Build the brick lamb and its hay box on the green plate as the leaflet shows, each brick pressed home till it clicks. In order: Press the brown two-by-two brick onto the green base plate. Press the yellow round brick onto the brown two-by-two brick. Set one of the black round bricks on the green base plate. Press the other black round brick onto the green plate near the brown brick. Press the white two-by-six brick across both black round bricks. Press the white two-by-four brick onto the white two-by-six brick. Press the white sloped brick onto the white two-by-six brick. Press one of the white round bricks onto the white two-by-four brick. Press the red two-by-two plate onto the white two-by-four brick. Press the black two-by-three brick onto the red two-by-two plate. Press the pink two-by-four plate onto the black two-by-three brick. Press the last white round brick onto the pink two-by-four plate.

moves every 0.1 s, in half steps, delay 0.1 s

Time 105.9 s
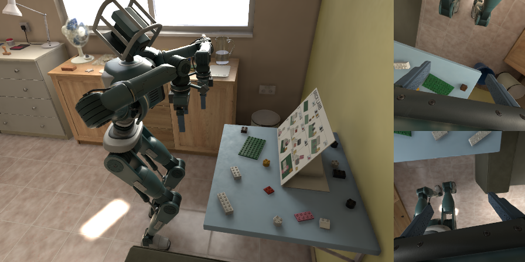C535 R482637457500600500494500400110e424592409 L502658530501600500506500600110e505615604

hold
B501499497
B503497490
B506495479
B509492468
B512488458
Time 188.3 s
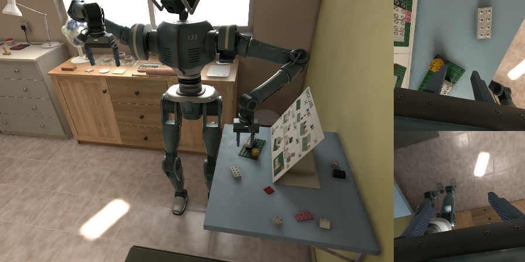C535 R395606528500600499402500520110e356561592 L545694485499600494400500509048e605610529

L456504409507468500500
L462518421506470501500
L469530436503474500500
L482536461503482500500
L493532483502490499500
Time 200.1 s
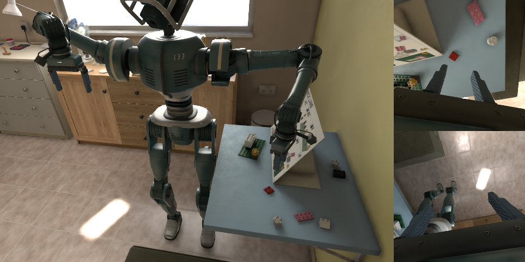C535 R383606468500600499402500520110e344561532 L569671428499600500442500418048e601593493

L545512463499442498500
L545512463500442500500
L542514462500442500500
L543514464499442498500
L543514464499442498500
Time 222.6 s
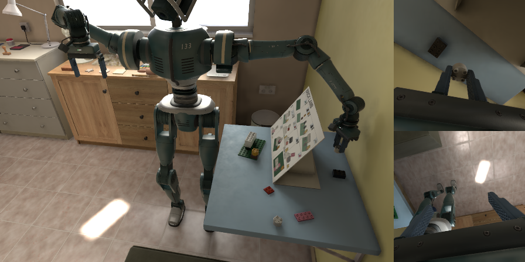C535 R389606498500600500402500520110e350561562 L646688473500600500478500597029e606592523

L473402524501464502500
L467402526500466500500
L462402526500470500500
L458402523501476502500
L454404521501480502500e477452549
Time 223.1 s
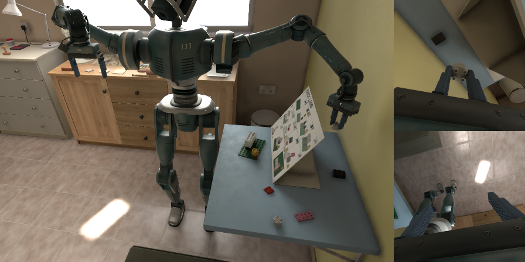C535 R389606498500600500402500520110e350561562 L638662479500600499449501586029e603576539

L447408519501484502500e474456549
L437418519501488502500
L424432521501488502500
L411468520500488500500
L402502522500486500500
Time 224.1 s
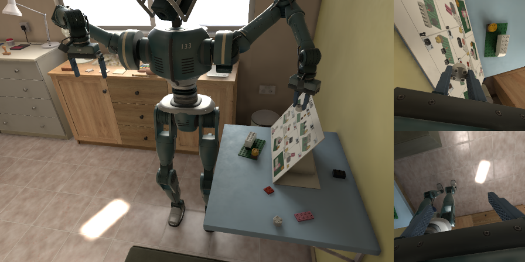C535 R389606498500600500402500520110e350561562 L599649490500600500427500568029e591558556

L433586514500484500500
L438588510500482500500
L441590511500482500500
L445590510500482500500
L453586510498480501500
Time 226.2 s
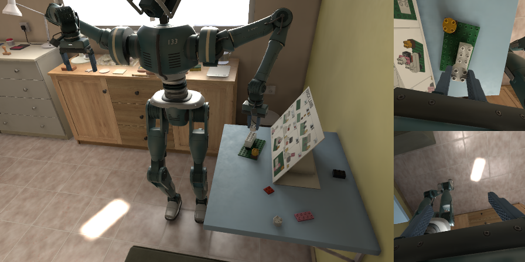C535 R372606516500600499402500520110e334561580 L559686513500600500412500547029e587573551

hold
hold
hold
L498500501
hold
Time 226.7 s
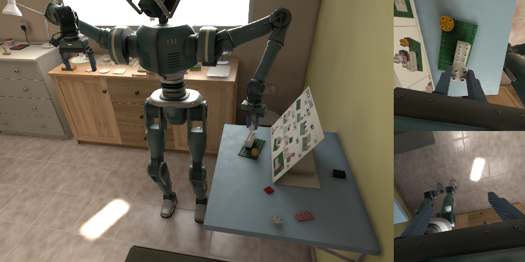C535 R372606517500600500402500520110e333561581 L558687513499600500412500547029e586573552

hold
hold
hold
L498510501
L498520501
L500528500
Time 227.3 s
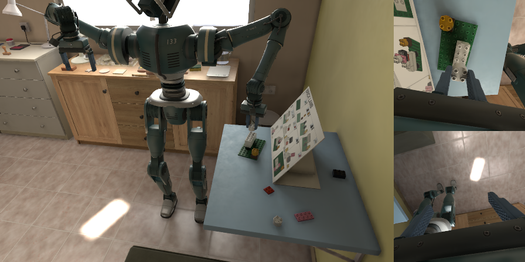C535 R372606517500600499402500520110e333561581 L558688513499600500412500547029e586574551

L500528500
L501520502
hold
L500500500
hold
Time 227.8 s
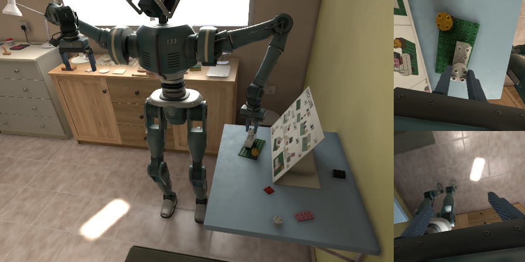C535 R372606517500600499402500520110e333561581 L558693514499600500412500547029e588578548

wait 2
L500506497497498500500
L501512494
L500512497
L501510502499500498500
L501508504
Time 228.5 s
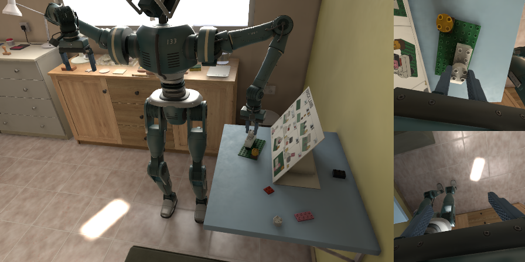C535 R372606517500600500402500520110e333561581 L558695513500600499411500546029e588579548

L500508503
L500512503
L500520500
L500524500
L500524500
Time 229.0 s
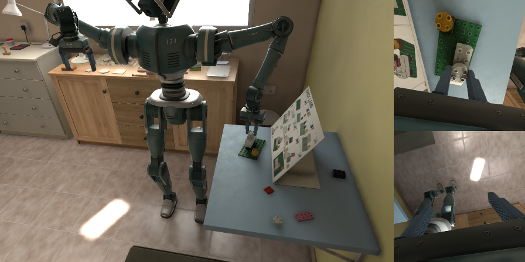C535 R372606517500600499402500520110e333561581 L558696513501600498411502546029e588580547

hold
hold
L498516501
L498508501
L498506501
hold
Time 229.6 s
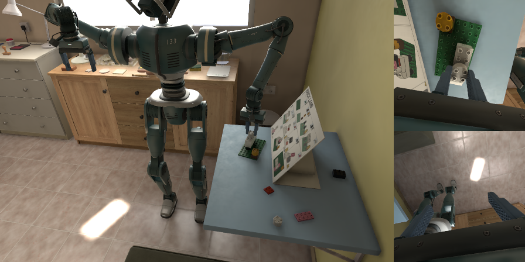C535 R372606517500600500402500520110e333561581 L558696513501600498411501546029e588580547

hold
L498506501501500502518
hold
hold
hold
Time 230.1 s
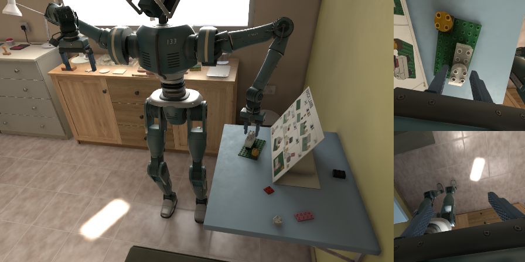C535 R372606517500600500402500520110e333561581 L558697513500600498411501546047e588581546

L500498500
L500486500
L500468497
L501448484500506500500
L504438465500510500500
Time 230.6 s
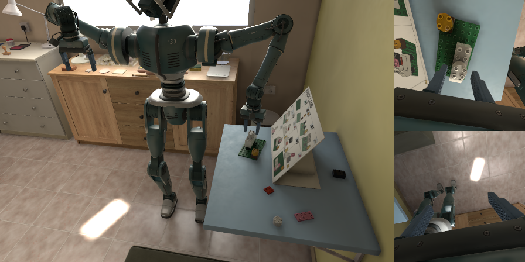C535 R372606517500600499402500520110e333561581 L558693513500600498411501546047e588578548

L507452435500514500500
L510476409500516500500
L511496396501518502500
L514504393500516500500
L512508395500516500500
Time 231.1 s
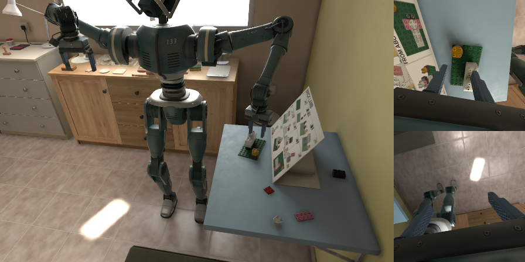C535 R372606517500600500402500520110e333561581 L560684492499600499419500558047e588580546

L511508393500516500500
L513508392500516500500
L513510392500516500500
L512510395499516498500
L514512393499516498500
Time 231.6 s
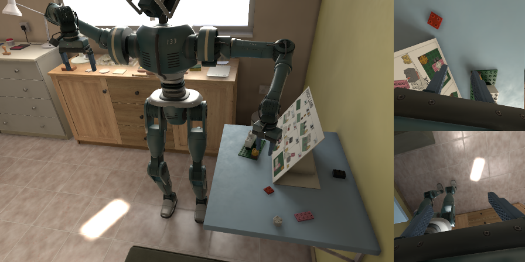C535 R372606517500600499402500520110e333561581 L563687464499600500428499569047e588600531

L513522396499516498500e463570426
L511536403499516498500
L509554424499514498500
L508568450499510498500
L507562475499506498500
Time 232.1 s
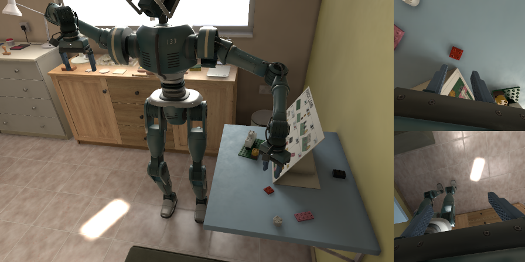C535 R372606517500600499402500520110e333561581 L566696441499600501438499578047e578618513

L504542492499504498500
L502522499
hold
hold
hold
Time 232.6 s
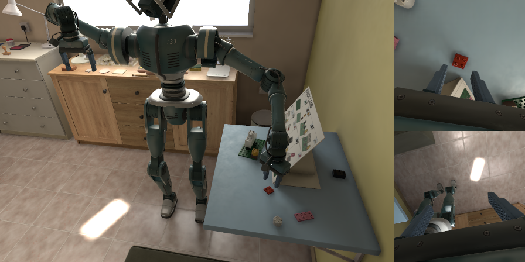C535 R372606517500600499402500520110e333561581 L566703438500600500440500580047e574623509

L500502500500504500500
L499508498500508500500
L495522496500514500500
L494534495500518500500
L494540495500516500500
L496538498
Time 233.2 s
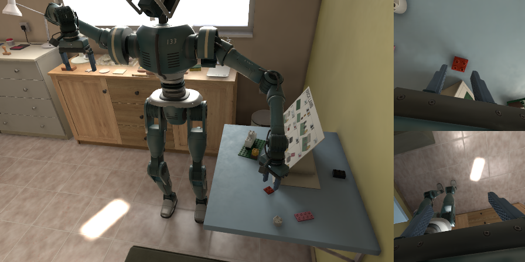C535 R372606517500600500402500520110e333561581 L565707438500600500448500585047e572625508

L499530498
L500518500
L500510500
hold
hold
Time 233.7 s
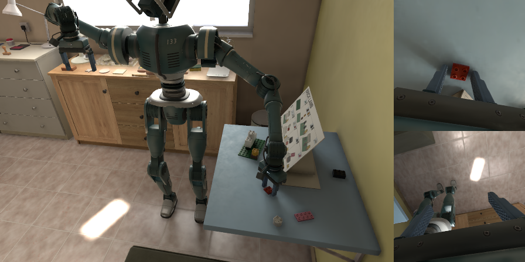C535 R372606517500600499402500520110e333561581 L565714438500600500451500587047e569629506

L500500500500500500460
L500500500500500500460
L500500500500500500460
L500500500500500500463
hold
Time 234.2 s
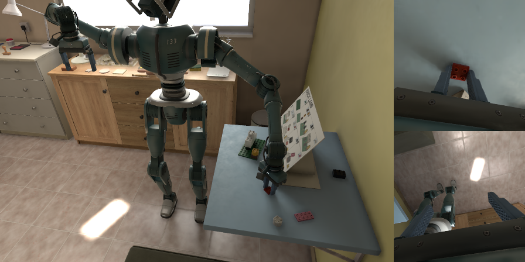C535 R372606517500600500402500520110e333561581 L565714437500600500451500587031e569629506

hold
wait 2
L500482500
L498460501500498500500
L498430511500494500500
L496410525500490500500
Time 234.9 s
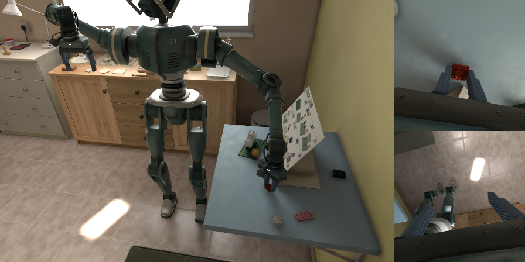C535 R372606517500600500402500520110e333561581 L565709438500600500450500586030e571627507

L493410552500486500500
L488426578500482500500
L485450598501478502500
L482470607503476500500
L481480613503476500500
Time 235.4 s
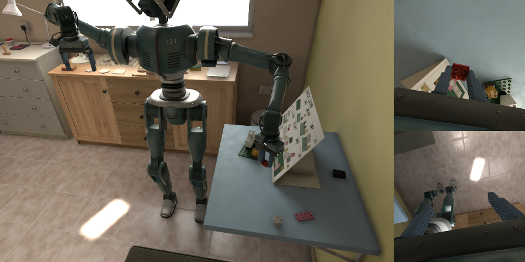C535 R372606517500600500402500520110e333561581 L562690456500600499437501578030e584611522

L482482615501476502500
L482482615501476502500
L482484615503476500500
L483486616503476500500
L485490612500476500500e493428552
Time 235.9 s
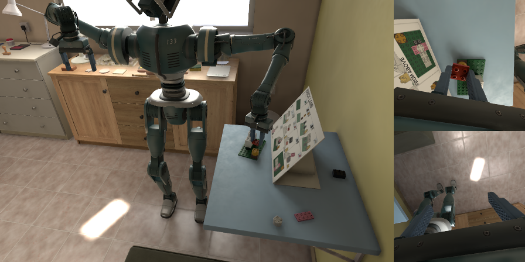C535 R372606517500600500402500520110e333561581 L558685485500600500422500562030e589590538

L485508598500476500500e494454539
L487526581501478502500
L492536550501484502500
L497534522500492500500
L499522506
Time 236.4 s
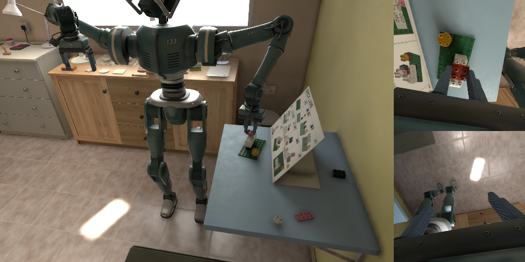C535 R372606517500600500402500520110e333561581 L554689506499600500412500547030e588579546

hold
hold
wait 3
L500500497
hold
hold
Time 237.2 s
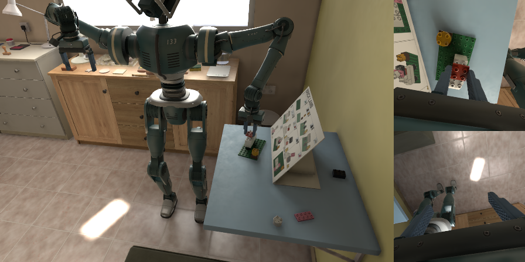C535 R372606517500600499402500520110e333561581 L555691506500600500412500547030e588581545

hold
L500508500500498500500
L498514501
L498516501
L500516500
L503518500
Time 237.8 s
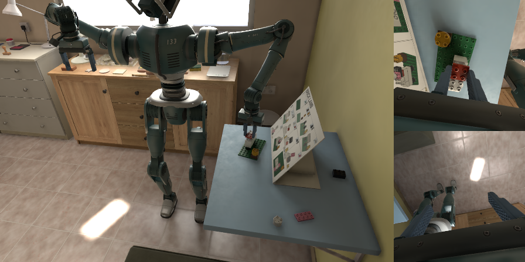C535 R372606517500600500402500520110e333561581 L554694506500600500411500546030e589583543

L502518503
L501516504
L500514503
L500514500
L502518499
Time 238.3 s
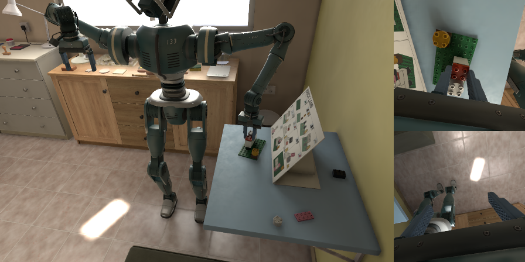C535 R372606517500600499402500520110e333561581 L555698506500600500411500546030e589585542

L502524499500500500500
L502524499
L502524499
L502522499
L502514499
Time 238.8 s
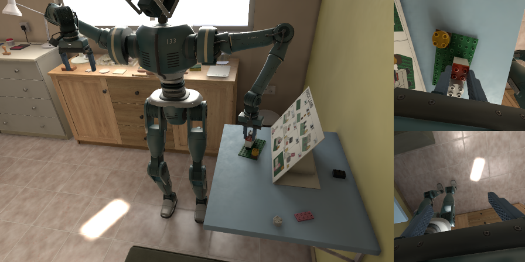C535 R372606517500600499402500520110e333561581 L555698506500600499411500546030e589586541

L502508499
L502506499
hold
hold
L500504497500500500517
hold
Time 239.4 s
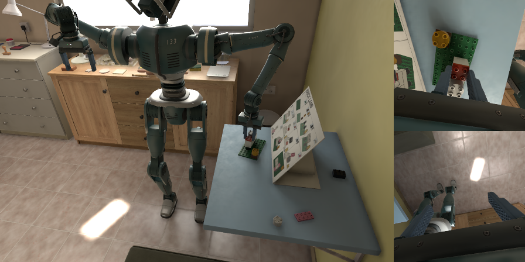C535 R372606517500600499402500520110e333561581 L555698506500600500411500546030e589586541

hold
L500502500
L498498501
L500490500
L500480500
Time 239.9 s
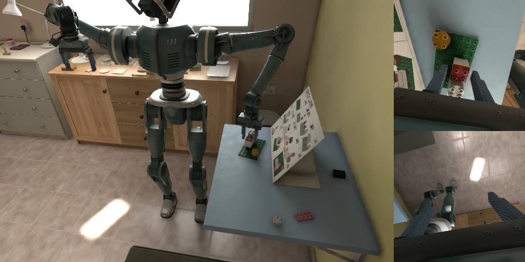C535 R372606517500600499402500520110e333561581 L555699506500600500411500546047e589586541

L499464498
L496454495
L495462494
L495480494
L496494495
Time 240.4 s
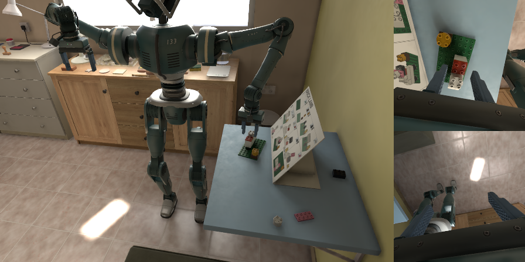C535 R372606517500600499402500520110e333561581 L554690505500600499411500546047e588581545

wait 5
L500502500
hold
hold
hold
B503502500
B513506500
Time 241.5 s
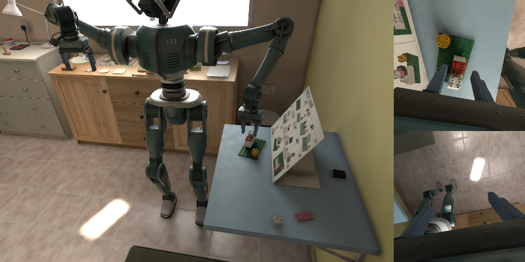C535 R372606517500600500402500520110e333561581 L554690505500600500411500546047e588581545

B526511500
B539517500
B549522500
B555525500
B556525500
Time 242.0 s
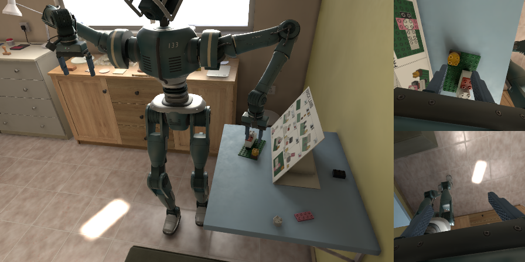C535 R376606501500600499402500520110e337561565 L557690489500600499411500546047e592581529

B555524500
B549522500
B540518500
B527512500
L499498506 B513505500
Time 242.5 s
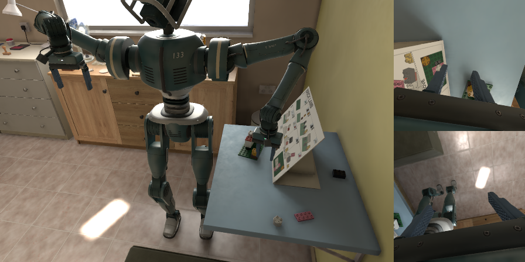C535 R382606471500600500402500520110e343561536 L564690459500600500411500546047e598581500

hold
hold
hold
hold
hold
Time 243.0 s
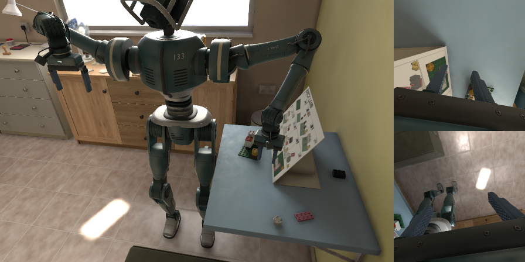C535 R383606469500600499402500520110e344561533 L564690457500600499411500546047e599581497

hold
hold
L500490497500506500500
L506480491500514500500
L518470474500524500500
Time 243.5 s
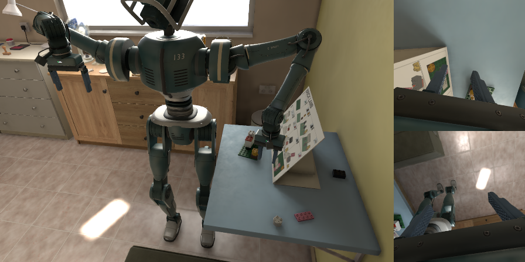C535 R383606469500600500402500520110e344561533 L564688456500600500413500549047e599580497

L534466455500532500500
L549470435500538500500
L559480422500540500500
L567492416501540502500
L572498413501540502500
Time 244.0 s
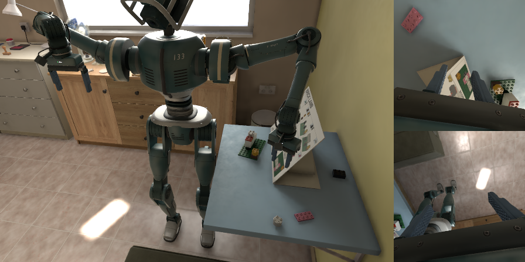C535 R383606469500600499402500520110e344561533 L576682441500600500431500573047e598579497

L575506413500538500500
L577514419499540498500
L579524428497540500500
L580530437497540500500
L582534450499540498500
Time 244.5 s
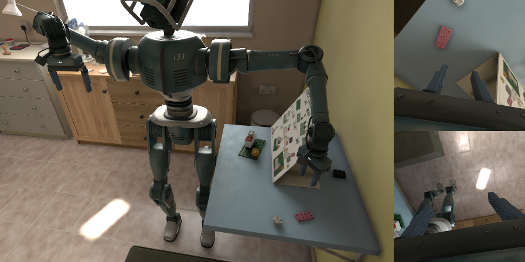C535 R383606469500600499402500520110e344561533 L596685420499600500461500592047e600593488

L584540463499540498500
L589542487499540498500
L594544510499540498500
L592538542499536498500
L586530563499532498500
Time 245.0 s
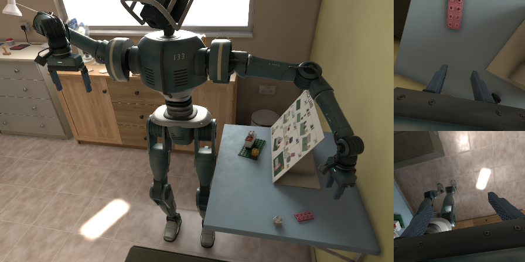C535 R383606469500600499402500520110e344561533 L618695416499600500495500600047e598605480

L581522580499526498500
L571516587500522500500
L563510593502520499500
L558508596502518499500
L551506594500516500500
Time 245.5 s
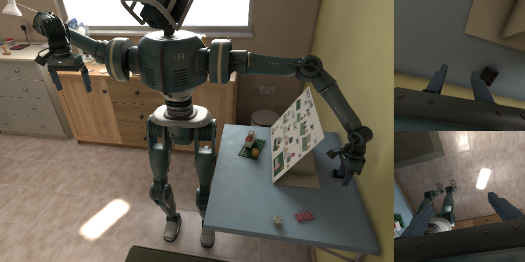C535 R383606469500600499402500520110e344561533 L638700438500600500517500599047e599601484

L545506586500516500500
L532504561500514500500
L520504537500512500500
L507502517
hold
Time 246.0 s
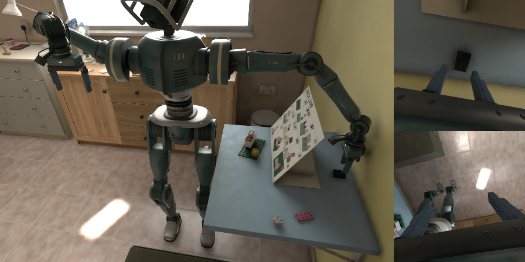C535 R383606469500600500402500520110e344561533 L647702455500600500529500596047e599597486

hold
hold
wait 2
L497500500
hold
hold
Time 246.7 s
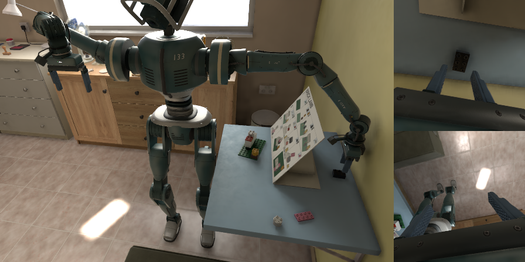C535 R383606469500600500402500520110e344561533 L646702456500600500529500596047e599597486

hold
L501514502
L502528503
L502542503
L504546502
L500538500
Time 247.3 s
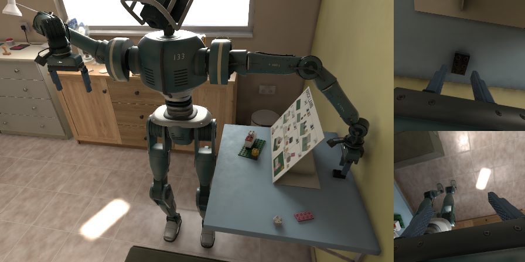C535 R383606469500600500402500520110e344561533 L647707456500600500529500596047e599601485

L500524500
L500512500
hold
hold
L500500500500500500460
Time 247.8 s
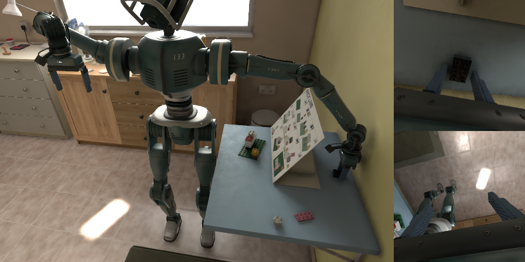C535 R383606469500600499402500520110e344561533 L647713456500600500529500596047e599607484

L502500499500500500460
L500500500500500500460
L500500500500500500462
hold
hold
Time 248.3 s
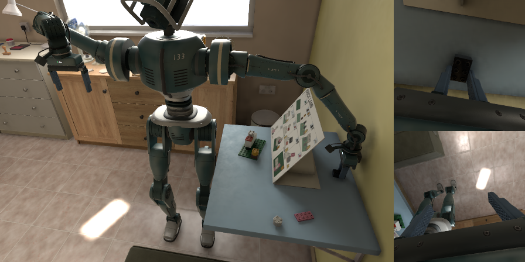C535 R383606469500600500402500520110e344561533 L647713456500600500529500596030e599607484

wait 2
L499490498500496500500
L494478492500490500500
L481458467500476500500
L464446440500464500500
L451438422500462500500
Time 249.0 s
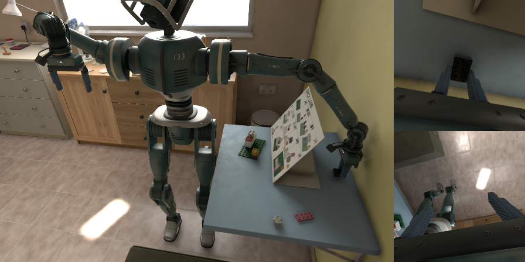C535 R383606469500600499402500520110e344561533 L644707452500600500517500599030e599603485

L442436414500464500500
L438434412500468500500
L435436414500472500500
L429440416501476502500
L423442422500478500500
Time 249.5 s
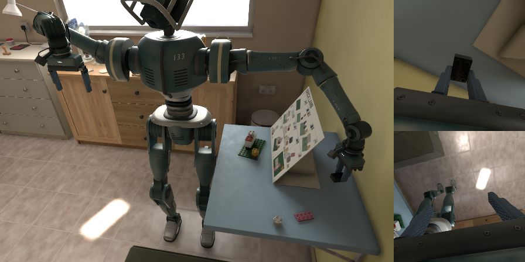C535 R383606469500600500402500520110e344561533 L628690429500600500488500599030e599594486

L412444433500478500500
L404446454500480500500
L397448488500478500500e503476520
L397450526500478500500
L403458561500478503500
